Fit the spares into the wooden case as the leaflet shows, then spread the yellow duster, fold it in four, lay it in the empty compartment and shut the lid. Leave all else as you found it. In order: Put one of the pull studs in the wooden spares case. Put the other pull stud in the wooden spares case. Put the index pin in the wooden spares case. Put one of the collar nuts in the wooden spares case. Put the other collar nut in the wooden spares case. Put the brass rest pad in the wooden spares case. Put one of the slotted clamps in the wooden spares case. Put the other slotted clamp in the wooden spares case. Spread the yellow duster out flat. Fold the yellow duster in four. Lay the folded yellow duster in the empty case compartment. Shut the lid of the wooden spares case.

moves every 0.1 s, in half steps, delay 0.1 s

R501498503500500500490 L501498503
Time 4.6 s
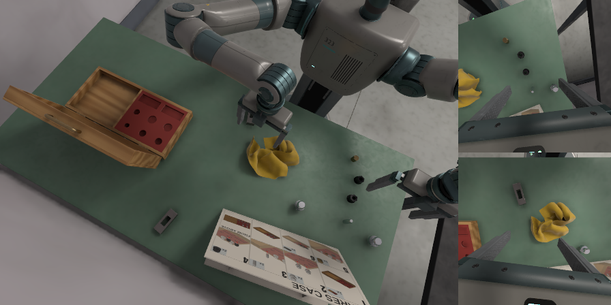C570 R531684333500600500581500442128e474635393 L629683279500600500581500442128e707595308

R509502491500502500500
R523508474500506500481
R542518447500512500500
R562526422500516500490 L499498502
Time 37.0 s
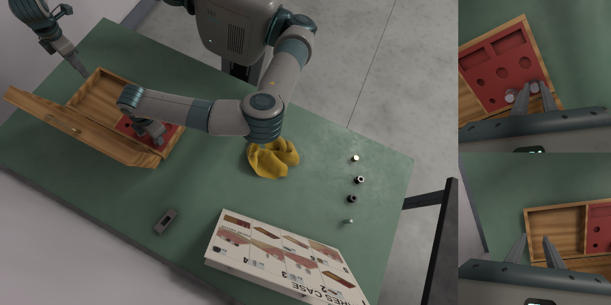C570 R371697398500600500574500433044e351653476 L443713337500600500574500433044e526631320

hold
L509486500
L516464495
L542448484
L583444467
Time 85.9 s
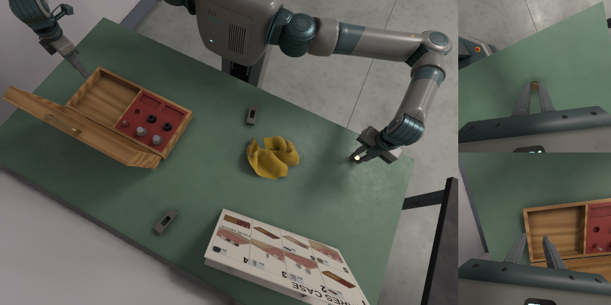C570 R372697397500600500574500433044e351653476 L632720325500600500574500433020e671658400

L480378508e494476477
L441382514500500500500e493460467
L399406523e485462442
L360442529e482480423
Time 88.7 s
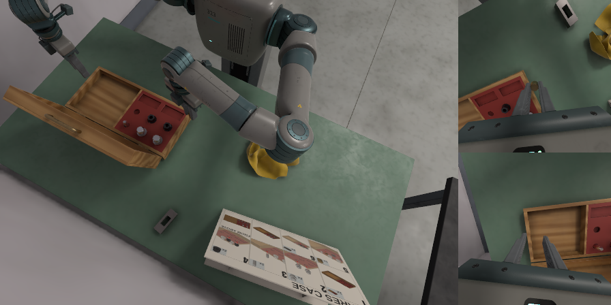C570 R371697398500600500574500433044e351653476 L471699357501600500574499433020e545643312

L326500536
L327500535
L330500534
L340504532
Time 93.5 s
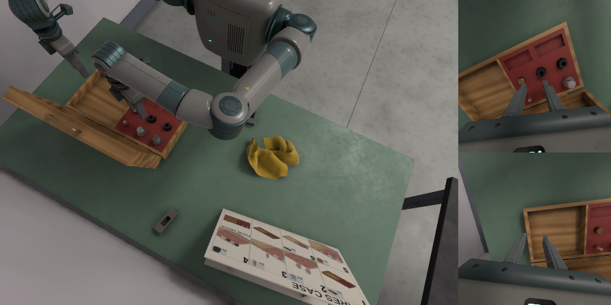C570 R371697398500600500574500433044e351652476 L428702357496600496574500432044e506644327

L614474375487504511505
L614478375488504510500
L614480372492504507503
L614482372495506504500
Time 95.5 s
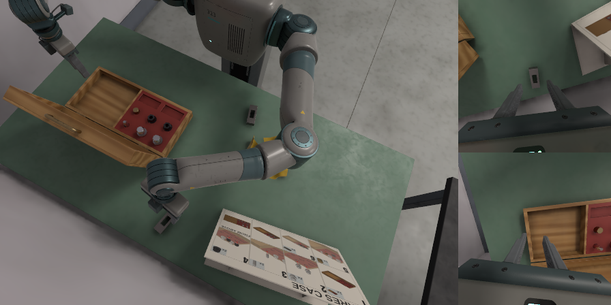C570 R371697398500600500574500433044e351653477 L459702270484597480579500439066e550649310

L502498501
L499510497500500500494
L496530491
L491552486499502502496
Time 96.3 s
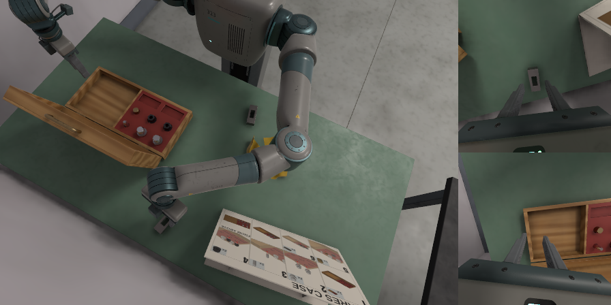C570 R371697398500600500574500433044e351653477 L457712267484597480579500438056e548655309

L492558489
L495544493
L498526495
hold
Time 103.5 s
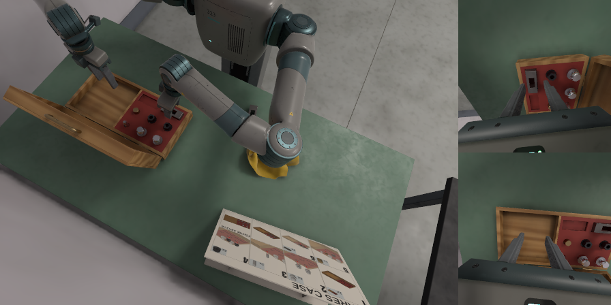C570 R399699386499600500587501451057e353649454 L456703363477597511462501407050e542652311

R662508439499464497503e551484341 L563476407503426486500
R655508443499466497500e560484346 L565482403503426486500
R644508448498468499503 L567484404501424485500
R617506458498474499500 L567484404502424483500
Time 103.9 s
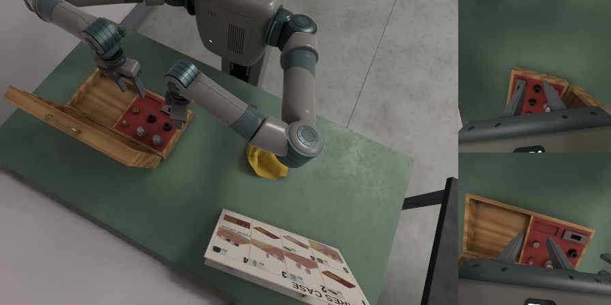C570 R426701376499600500596501471066e362645425 L466698347482598505503505400047e556646310

R587504469498480499500 L567484404502424483496
R553502481 L567484404504424484500
L566484406501424485500
L566484406501426485500
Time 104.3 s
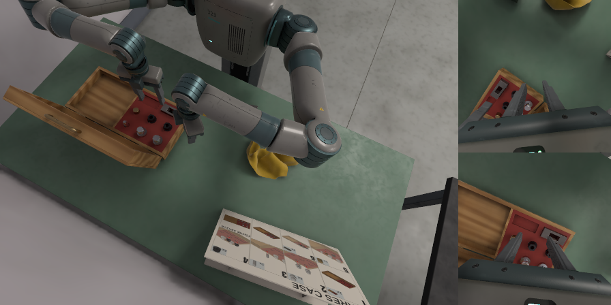C570 R439702371499600500598501480066e367644415 L475696334489599501538505408043e563643310

L563484411501428485497
L555488423503436486500e534484505
L545490438501450489500
R501498503 L528492461501468494500
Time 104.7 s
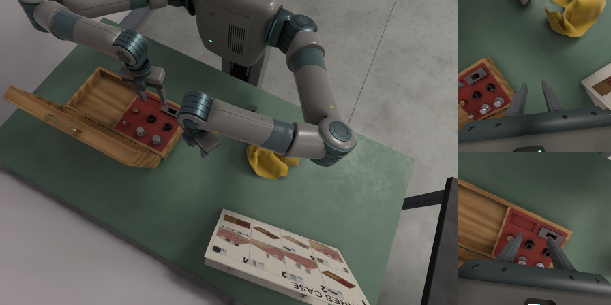C570 R440702370500600499598500481066e368645413 L485694320497600500571502429040e570641310

hold
hold
L503498499498498499500
L502498501
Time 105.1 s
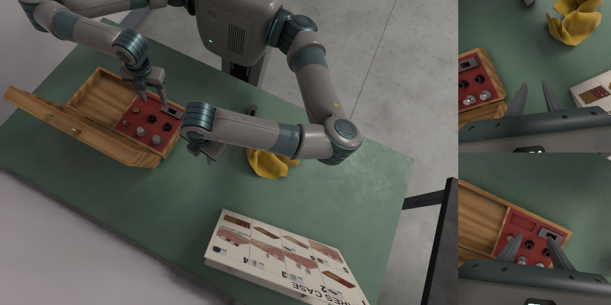C570 R440702371500600499598500481066e368645414 L488694315499600501580501440040e573640311

hold
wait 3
R499500502 L498498504
hold
hold
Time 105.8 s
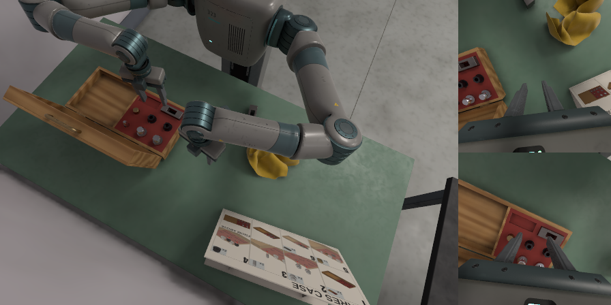C570 R440702371500600499598500481066e368645414 L489694314500600500580500440040e572640311

hold
hold
R501498503
B498505500
B493513500
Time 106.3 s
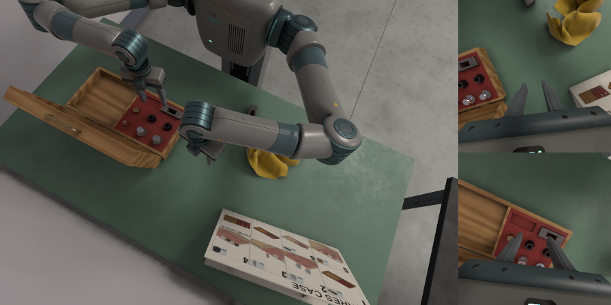C570 R440702371500600499598500481066e368645414 L488694315500600500580500440040e572640311

B488523500
B483532500
B480541500
B476548500
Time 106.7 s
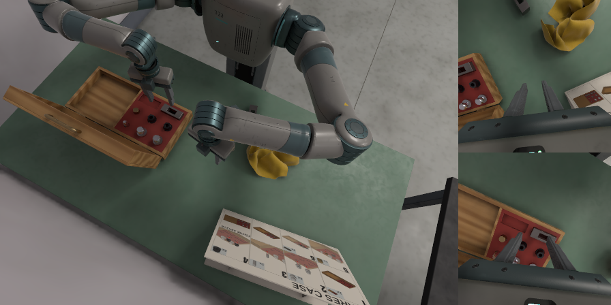C570 R449702371500600499598500481066e377645414 L497694315500600500580500440040e582639311

B473553500
B470558500
B469561500
B468563500
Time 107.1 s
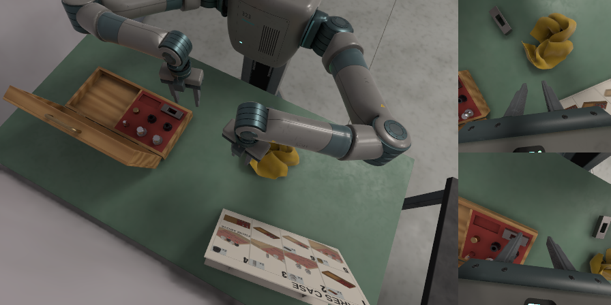C570 R477702371500600499598500481066e409645414 L526694315500600500580500440040e613639311

B468562500
B469561500
B471557500
B474553500
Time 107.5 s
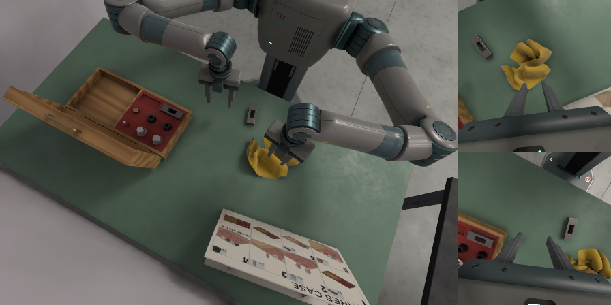C570 R507702371500600499598500481066e438645414 L555694315500600500580500440040e642640311

B476547500
B480540500
B484531500
B489522500
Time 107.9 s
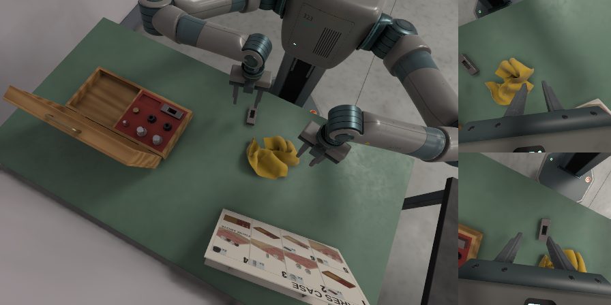C570 R526702371499600499598500481066e453645414 L574694315499600500580501440040e658640311

B494512500
hold
hold
hold
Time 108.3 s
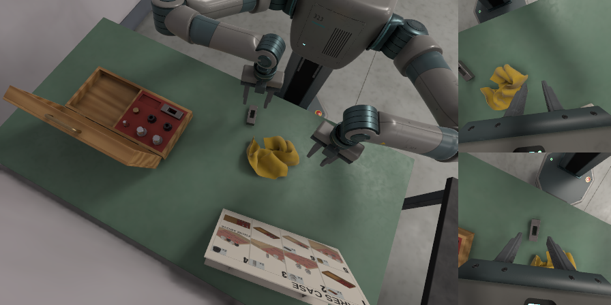C570 R533702371500600499598500481066e460645414 L581694315499600500580501440040e664640311

hold
hold
R502520501500500500494
R500544500500500500490
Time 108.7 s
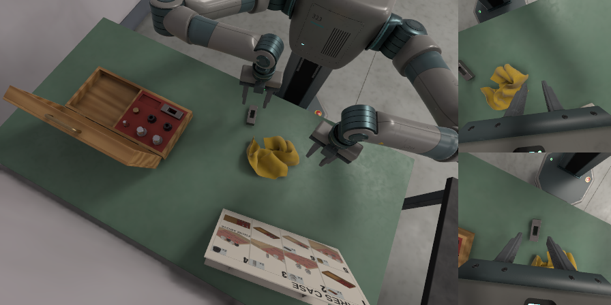C570 R532702371500600499598500481066e460645414 L581694315500600500580500440040e665640311

R500566500
R500574500500502500500
R501574503
R501572503
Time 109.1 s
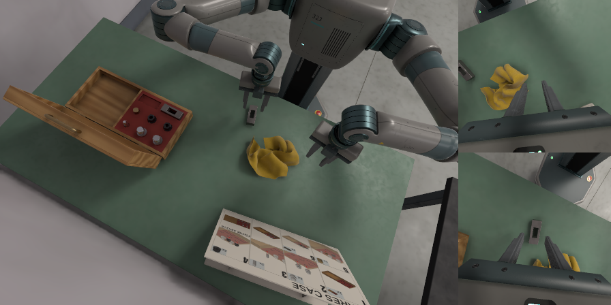C570 R532710371500600500598500481056e460650413 L581694315500600500580500440040e665640311

R501564503500500500500
R501554503
R502536501e497518501
Re501508498
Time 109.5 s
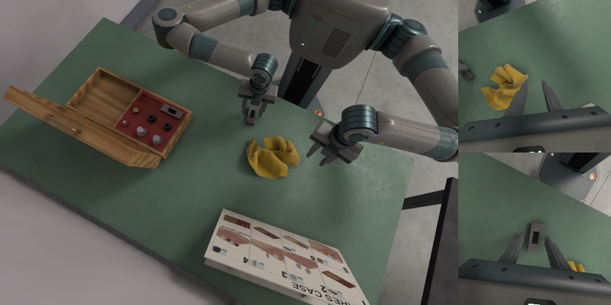C570 R532720371500600500598500480056e459657413 L581694315500600500580500440040e665640311

hold
hold
hold
hold
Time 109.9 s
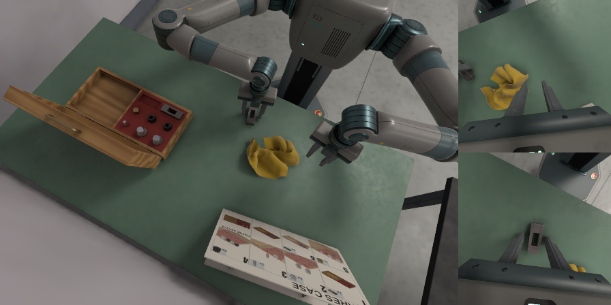C570 R532723371500600500598500480056e459658413 L581694315500600500580500440040e665639311

R497500501500500500460
R495500502500500500460
R495500502500500500465
hold
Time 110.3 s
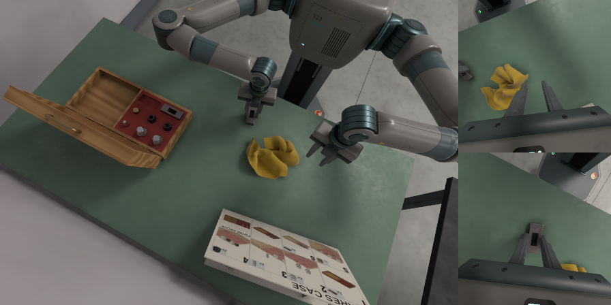C570 R532723371500600500598500480032e459658413 L581694315500600500580500440040e665639311

R499500502
R501496503
R501476503
R499448502500504500500
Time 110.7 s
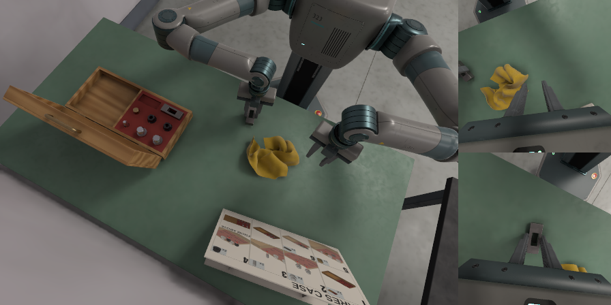C570 R532723371500600500598500480032e459658414 L581694315500600500580500440040e665639311

R495406502500520500500
R483378502500540500500
R449378507500558500500e483428548
R408400510500570500500e466444581
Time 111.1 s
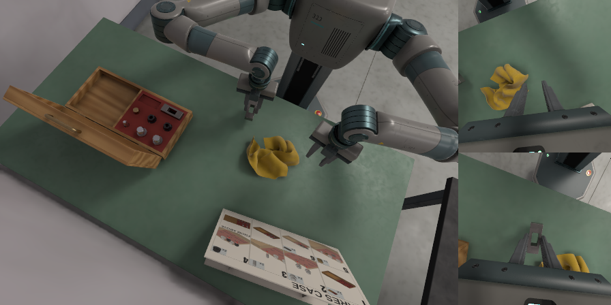C570 R530710371500600500595500469032e459652414 L581694315500600500580500440040e665639311

R371434513500576500500e450472610
R349464515500578500500e447496621
R338484518500580500500e451512621
R334494518499580502500e460512617
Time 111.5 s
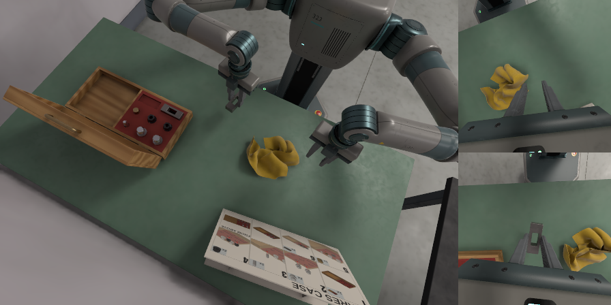C570 R511700372501600500576500435032e453645429 L581694315500600500580500440040e665640311

R334496518499580502500
R334496518499580502500
R332496517499580502500
R333496515501580503500
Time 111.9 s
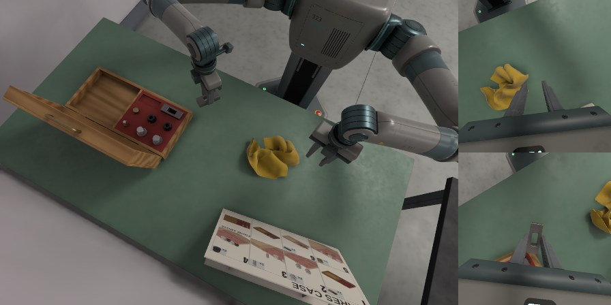C570 R482700375501600500537500407032e446648450 L580694315500600500580500440040e665640311

R333496515501580503500
R333496515501580503500e492508548
R332496517499580502500e494506540
R335498516499578502500e497502528
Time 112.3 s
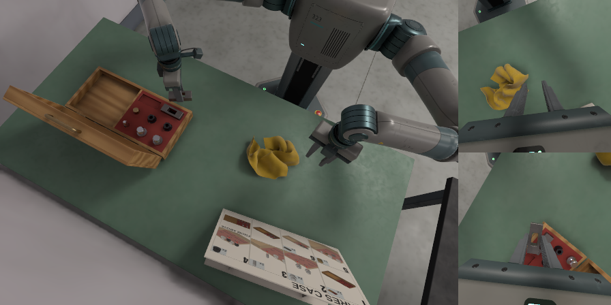C570 R460700376501600500500500400032e445650457 L580694315500600500580500440040e665640311

R347502515499574502500e499502520
R364510513501566503500
R400526510500548504500
R434544505
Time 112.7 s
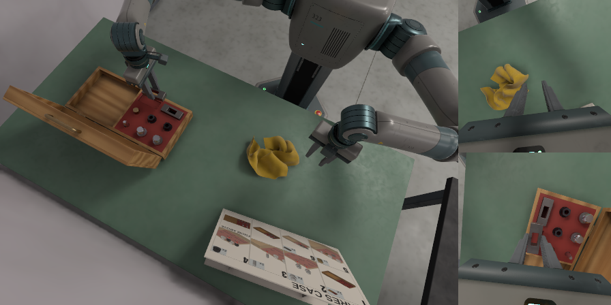C570 R436701379502600500462501407032e444650462 L580694315500600500580500440040e665640311

R465552502
R484552500499504502500
R496536500
hold
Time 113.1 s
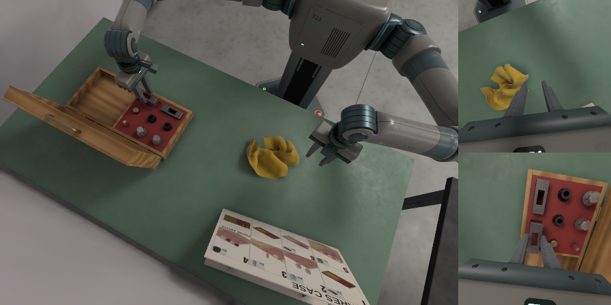C570 R430709379500600500455500411032e444653463 L580694315500600500580500440040e665640311

hold
R504498502
hold
hold
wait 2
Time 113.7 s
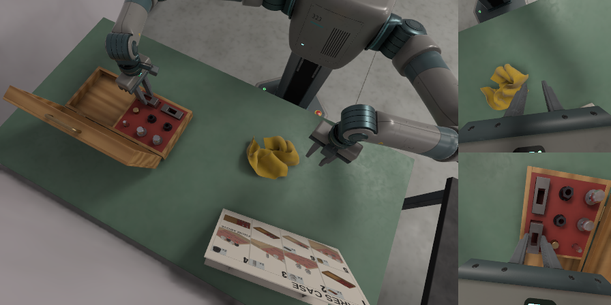C570 R430711379500600500455500411032e444654463 L580694315500600500580500440040e665640311

hold
R504494500
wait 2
R506496501
R509500500
R511504501500502500500
R509506500
R506508501
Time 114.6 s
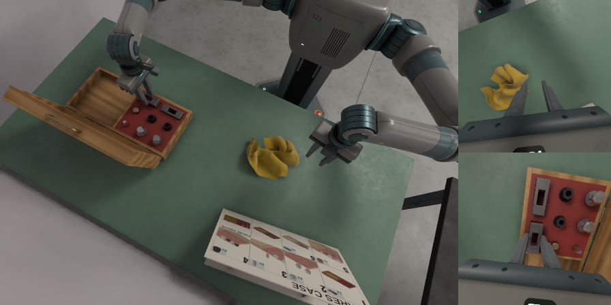C570 R431712379500600500454500411032e444655463 L580694315500600500580500440040e665640311

R504508502
R502510501
R502510501
R502514501
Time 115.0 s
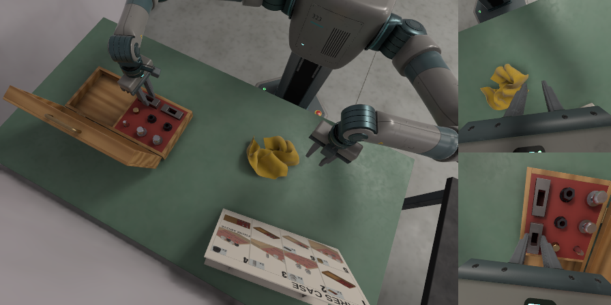C570 R431713379501600500454500411032e444655463 L580694315500600500580500440040e665640311

hold
R502496501500500500500
hold
hold
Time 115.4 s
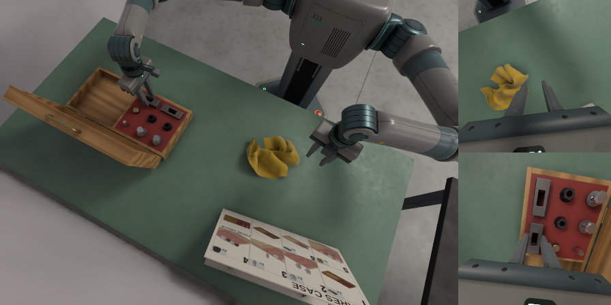C570 R431713379501600500454500411032e444656463 L581694315500600500580500440040e664640311

R502494501501500503500
hold
hold
R504488502
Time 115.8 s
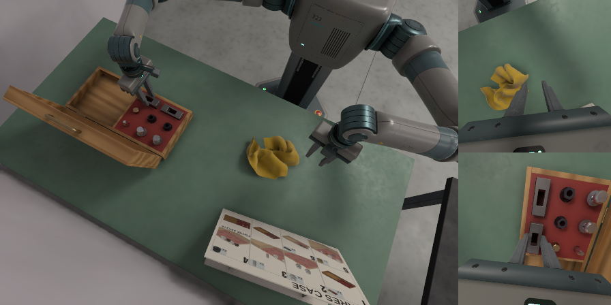C570 R431713379501600500454500411032e444656463 L580694315500600500580500440040e664640311

R504484502
R504484502
hold
hold
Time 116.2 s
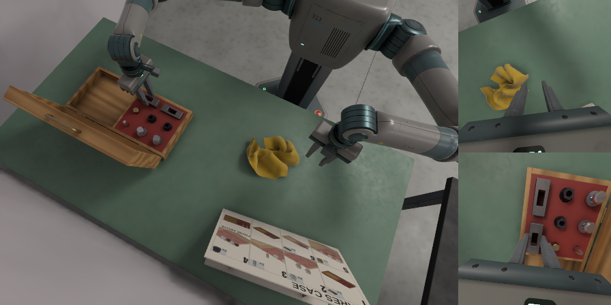C570 R431712379500600500454500411032e444655463 L580694315500600500580500440040e665640311

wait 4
R502496501
R501500503
R499506502
R501510503
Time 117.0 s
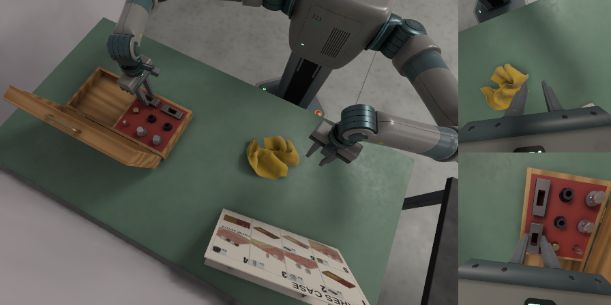C570 R431712379500600500454500411032e444655463 L580694315500600500580500440040e665640311

R502512501
R502512501
R502508501
R502504501
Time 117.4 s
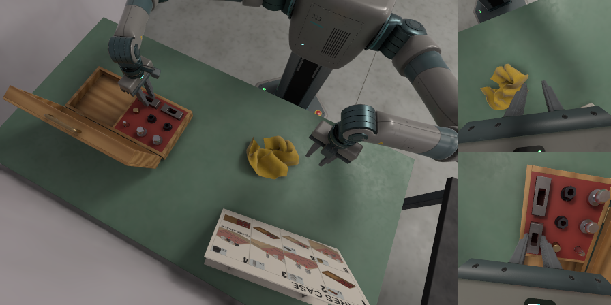C570 R430715379500600500454500411032e443656463 L580694315500600500580500440040e665640311

hold
R504500502500498500500
hold
hold
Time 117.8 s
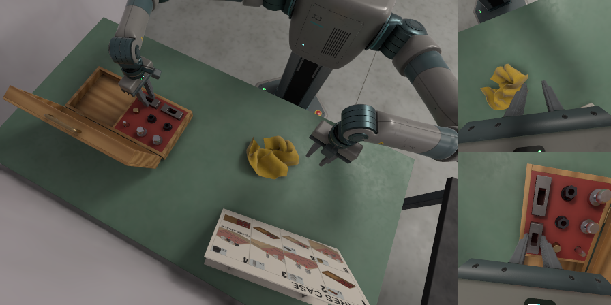C570 R430715379500600500455500411032e443656463 L580694315500600500580500440040e665640311

hold
R502496501500500500500
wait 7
R504498502500500500518
hold
hold
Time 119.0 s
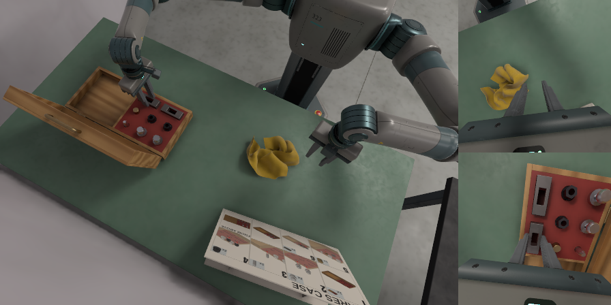C570 R430715379499600500455500411044e443656463 L580694315500600500580500440040e664640311

hold
R503492499
R508472498
R519450494498498499500
R550430483498484499500
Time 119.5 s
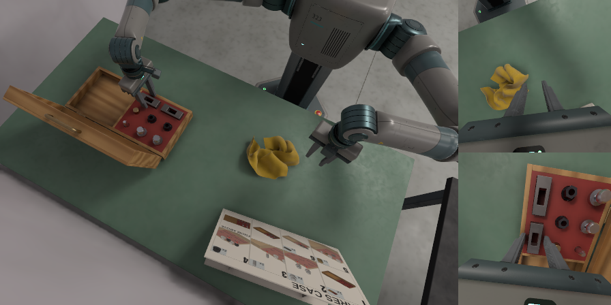C570 R430714379500600500455500411050e444656463 L580694315500600500580500440040e664640311

R587424469500466500497
R624434455500448500500
R649454446502436501500
R661468441501430498500e514478419
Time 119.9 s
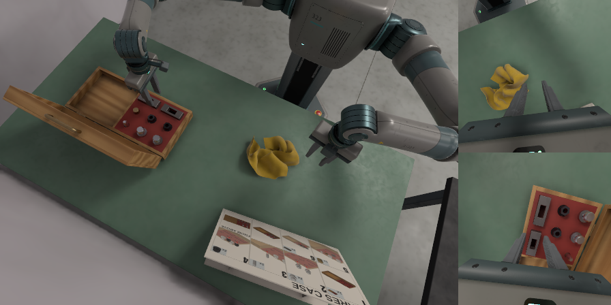C570 R441704375500600499467499406047e444652459 L580694315500600500580500440040e665640311

R669476438501426498500e518476412
R671478439501424498500
R673480440501424498497
R671480439501424498500
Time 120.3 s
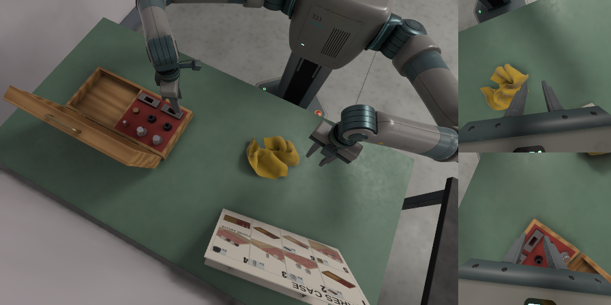C570 R465700366500600500504500400047e446649447 L580694315500600500580500440040e664640311

R671480439501424498500
R671480439499424497500e551482375
R669480438499424497500e557482376
R663480442499428497500e565480378
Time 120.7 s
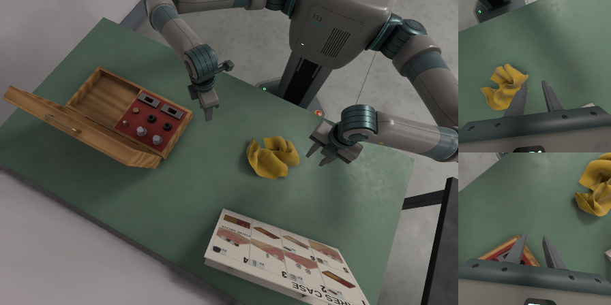C570 R491697356500600501544501410044e452646430 L580694315500600500580500440040e664640311

R651482447500434500496
R623484457500446500500
R594488469500458500500
R558492481498474499500
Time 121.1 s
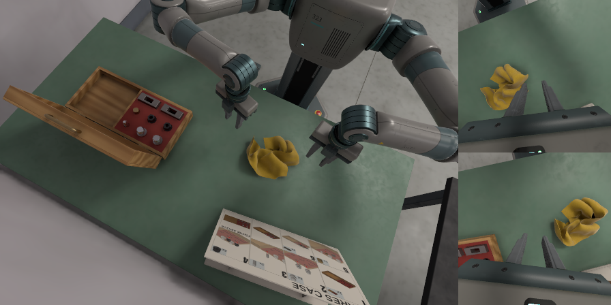C570 R514694348500600501573501431040e462643412 L581694315500600500580500440040e664640311

hold
hold
hold
hold
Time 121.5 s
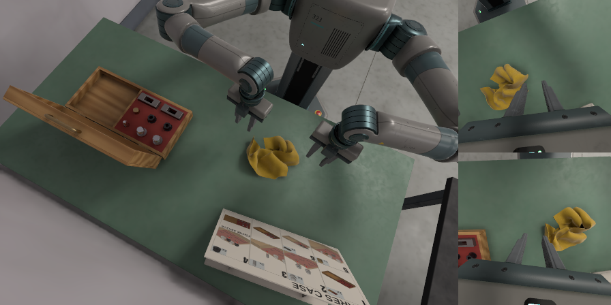C570 R521694345500600500580500440040e466642407 L581694315500600500580500440040e664640311

hold
hold
hold
R498500504
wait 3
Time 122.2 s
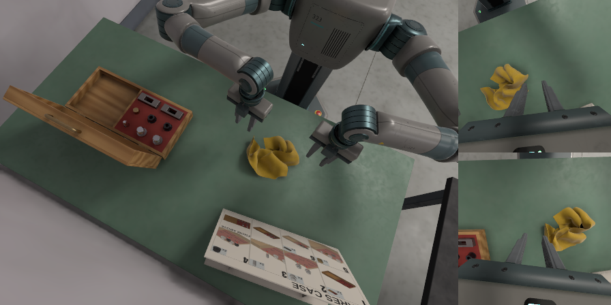C570 R521694345500600500580500440040e466643407 L581694315500600500580500440040e665640311

hold
R514516496500492500500
R524536490500482500500
R539564482500470500500
R548582478500464500500
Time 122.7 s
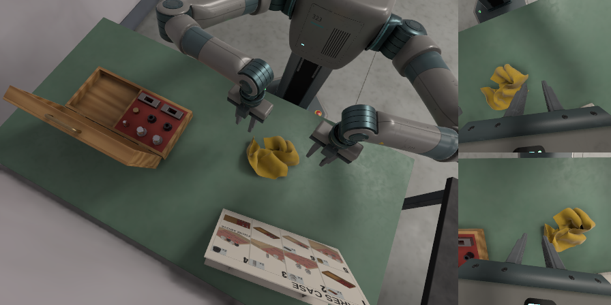C570 R522696344500600500582500443040e466644406 L581694315500600500580500440040e665640311

R545590479500466500500
R538592484500472500500
R524588493e510548481
R513582498
